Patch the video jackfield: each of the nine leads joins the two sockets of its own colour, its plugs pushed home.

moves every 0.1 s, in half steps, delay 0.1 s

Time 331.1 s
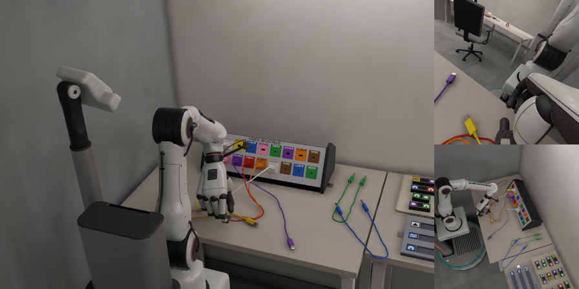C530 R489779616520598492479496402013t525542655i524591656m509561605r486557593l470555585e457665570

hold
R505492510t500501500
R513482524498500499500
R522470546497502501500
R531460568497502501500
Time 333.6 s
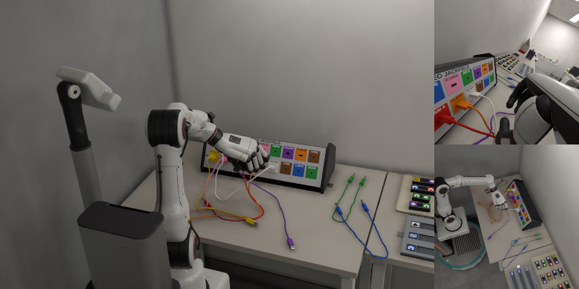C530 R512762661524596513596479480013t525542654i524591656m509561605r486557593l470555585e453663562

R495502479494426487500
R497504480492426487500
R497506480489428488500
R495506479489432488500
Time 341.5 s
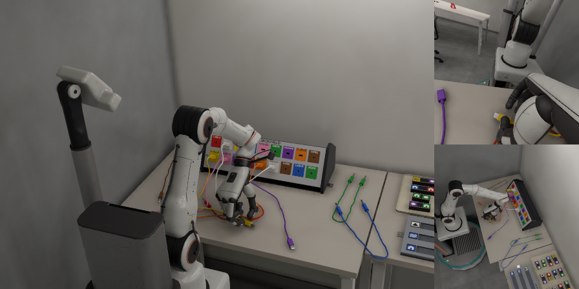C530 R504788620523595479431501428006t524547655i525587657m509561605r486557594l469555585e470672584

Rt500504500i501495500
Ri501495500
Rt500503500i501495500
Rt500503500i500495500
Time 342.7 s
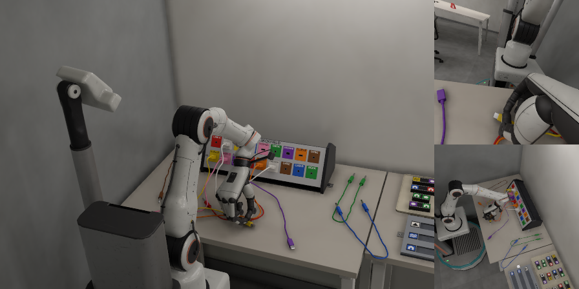C530 R504788620523595479431501428000t524557654i527574657m509561604r486557592l470556584e470672584

Rl500500498
Rt500499500i499502499m500500499
Rt500492501i498511500m500500503r500500503l500499502
Rt500487501i498516500l501499504
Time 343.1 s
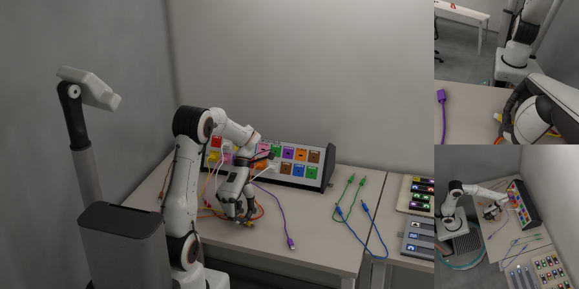C530 R504788620523595479431501428000t524556654i527574657m509561599r486557589l470556580e470672584

Rt500488500i498514500m499500503
Rm499500503r500500503l500500502
hold
hold
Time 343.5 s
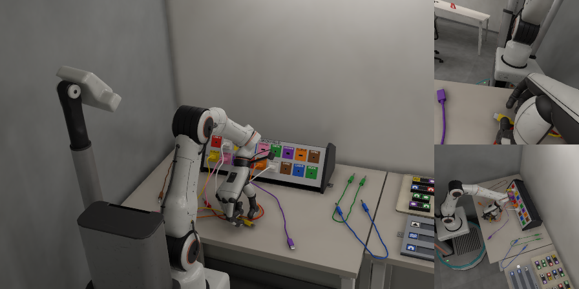C530 R504788620523595479431501428013t524542654i524591656m509561604r486557593l470555584e470672584

hold
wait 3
R501502504495500496500
R498508512490500492500
R497514514491500490500
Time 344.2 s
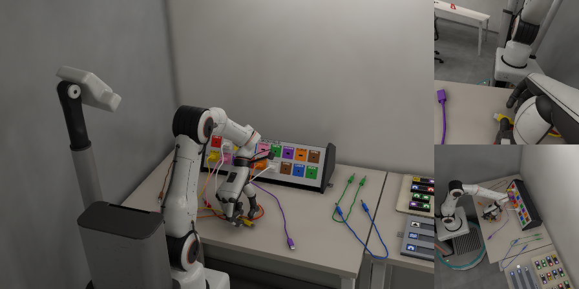C530 R504788620524594478430501428013t524542654i524591656m509561605r486557594l470555584e470672585

R499518510494500492500
R501516504
R500512500
R501506498500500500500
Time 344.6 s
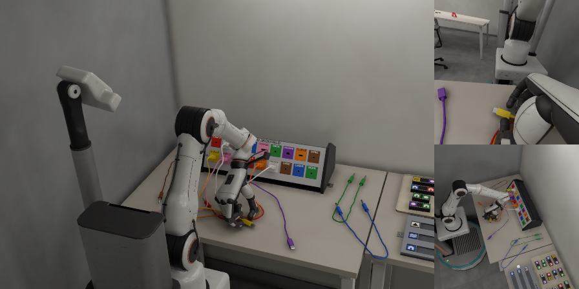C530 R504792622529592473430501428013t524542654i524591656m509561605r486557594l470555584e470675590

hold
hold
Rt500504501i500497500
Rt500506501i501495500
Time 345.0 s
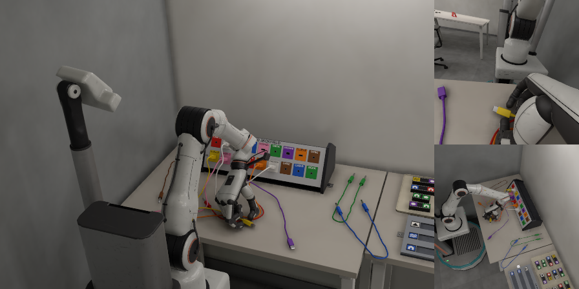C530 R504793622530591473430501428013t524542654i524591656m509561605r486557594l470555584e471676591

hold
Ri501495500
Ri500495500
Ri500495500
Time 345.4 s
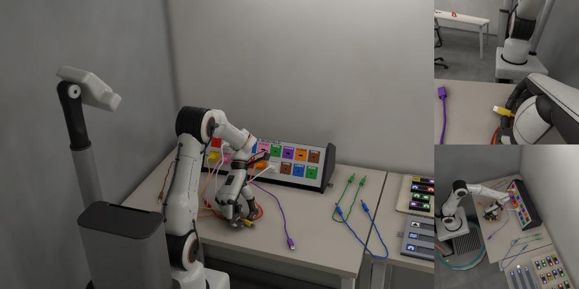C530 R504793622530592473430501428005t525547655i526586657m509561605r486557594l470555584e471676591

Rt499500499i500497498r499500499
Rt500505498i501493497m500501497r499501496l501501497
Rt501510496i502490495m500500495r500500496l501501496
R499500497i502490495r500500496
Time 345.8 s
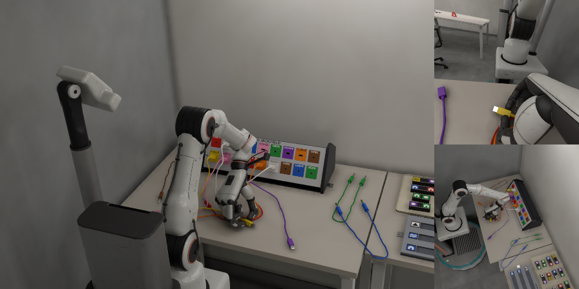C530 R504793622530592473430501428003t525548654i526583656m509562603r486558591l470556583e471676591

Rt500510497m500500495r500500496l501501496
Rm500500496r500500496
Ri501490496m500500496r500501496l501501497
Rm500500496r500501496l500501497
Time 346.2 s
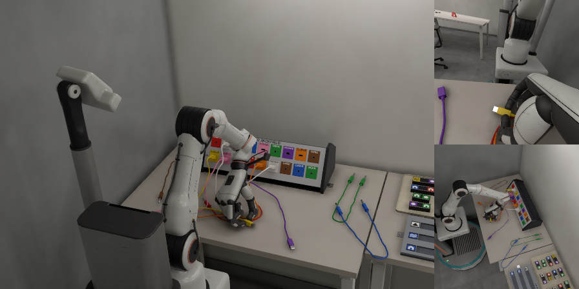C530 R504793622530592473430501428002t525549654i526582656m509561596r486557586l470557578e471676591

Rm500500496r500501496l500501497
Rt501512495i502488494m500500496r500501496l500501497
R501496498t501515494i503485492m500501497l500501497
R501488498t501516493i503484491r499502498
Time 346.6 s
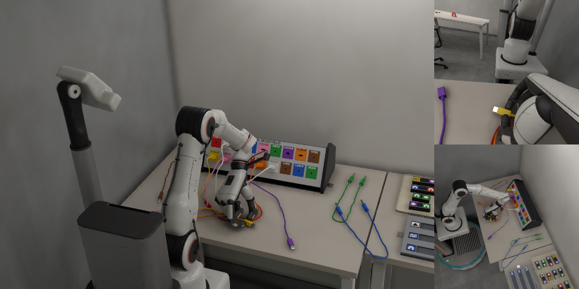C530 R504793622529592473430501428001t525549654i526582657m509562591r486559581l469559573e471676591

R500474500503504499500m500502498r499502498
R497464501507510498500
R499458504514524496500
R497460508520538497500
